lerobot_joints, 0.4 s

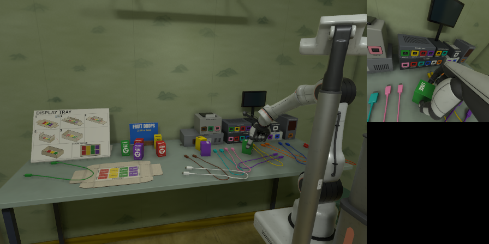R joints 1 -3 123 -35 26 61, 623 -15 879, 21 24 -95, 77 -64 1, 28, tips 22 32 175, 23 100 171, 9 64 89, -14 61 80, -31 59 73. Torso joints 344. Base. Camera -563 670 1391, 94 -21 -27, -21 -98 1
{"j1.pos": 1.0, "j2.pos": -3.3, "j3.pos": 123.1, "j4.pos": -35.0, "j5.pos": 26.3, "j6.pos": 61.1, "grip.pos": 21, "thumb_x.pos": 22.3, "thumb_y.pos": 32.1, "thumb_z.pos": 175.0, "index_x.pos": 22.8, "index_y.pos": 99.8, "index_z.pos": 171.3, "middle_x.pos": 9.2, "middle_y.pos": 63.8, "middle_z.pos": 89.4, "ring_x.pos": -14.0, "ring_y.pos": 61.3, "ring_z.pos": 79.6, "little_x.pos": -31.4, "little_y.pos": 59.4, "little_z.pos": 72.6, "t1.pos": 344.3, "forward.pos": 0.0, "left.pos": 0.0, "turn_left.pos": 0.0}

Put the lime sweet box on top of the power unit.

{"j1.pos": 1.0, "j2.pos": -3.1, "j3.pos": 123.5, "j4.pos": -35.8, "j5.pos": 25.6, "j6.pos": 62.4, "grip.pos": 18, "thumb_x.pos": 22.4, "thumb_y.pos": 35.6, "thumb_z.pos": 174.0, "index_x.pos": 22.8, "index_y.pos": 97.3, "index_z.pos": 170.2, "middle_x.pos": 9.2, "middle_y.pos": 64.4, "middle_z.pos": 88.8, "ring_x.pos": -14.7, "ring_y.pos": 61.2, "ring_z.pos": 80.0, "little_x.pos": -31.2, "little_y.pos": 59.4, "little_z.pos": 72.4, "t1.pos": 344.3, "forward.pos": 0.0, "left.pos": 0.2, "turn_left.pos": 0.0}
